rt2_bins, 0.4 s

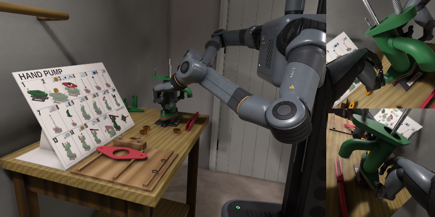R 490 -54 74, -4 11 -99, 84 54 2, 14, tips 17 25 108, 26 67 109, 6 44 75, -13 40 67. L 522 78 77, 15 -20 -97, -87 44 -23, 2, tips 17 -32 107, 25 -57 109, 6 -45 64, -13 -42 57. Base. Camera 395 1017 326, 13 -96 -26, -99 -14 1

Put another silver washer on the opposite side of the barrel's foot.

0 128 128 128 128 128 128 219 128 128 128 128 128 128 128 128 128 128 128 128 127 127 122 128 128 128 255 128 128 128 128 128 128 128 128 128 128 128 128 128 128 128
